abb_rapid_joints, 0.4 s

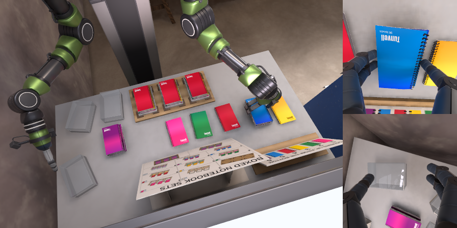R joints 32 -12 112 34 -55 111, 468 -420 160, 30 -29 -91, -91 -37 -19, 102, tips 0 -60 146, 12 59 147, -12 59 146. L joints 25 9 75 -38 -68 -108, 478 477 41, 0 0 -100, 5 100 0, 81, tips 0 50 146, 12 -48 147, -12 -49 147. Torso joints 760. Base. Camera 755 26 881, -40 6 -91, 27 96 -6
T_ROB_R: MoveAbsJ [32.5,-12.3,112.4,33.6,-55.3,110.8], vmax, fine, tool0;
T_ROB_R: g_MoveTo 101.8;
T_ROB_R: Set_thumb [0.0,-59.8,145.5];
T_ROB_R: Set_index [11.5,58.7,146.7];
T_ROB_R: Set_middle [-11.5,59.5,146.4];
T_ROB_L: MoveAbsJ [25.2,9.4,74.7,-37.8,-67.7,-108.2], vmax, fine, tool0;
T_ROB_L: g_MoveTo 81.0;
T_ROB_L: Set_thumb [0.0,49.5,145.6];
T_ROB_L: Set_index [11.5,-48.3,146.7];
T_ROB_L: Set_middle [-11.5,-48.8,146.9];
Set_torso [759.8];
Set_base [0.0,0.0,0.0];

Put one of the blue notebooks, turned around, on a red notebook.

T_ROB_R: g_MoveTo 102.2;
T_ROB_R: Set_thumb [0.0,-60.0,145.5];
T_ROB_R: Set_index [11.5,59.1,146.7];
T_ROB_R: Set_middle [-11.5,59.9,146.5];
T_ROB_L: MoveAbsJ [25.3,9.2,76.0,-37.5,-68.6,-109.0], vmax, fine, tool0;
T_ROB_L: g_MoveTo 62.9;
T_ROB_L: Set_thumb [0.0,33.3,144.5];
T_ROB_L: Set_index [11.5,-34.7,146.7];
T_ROB_L: Set_middle [-11.5,-36.0,146.9];
Set_base [0.1,-0.1,0.0];
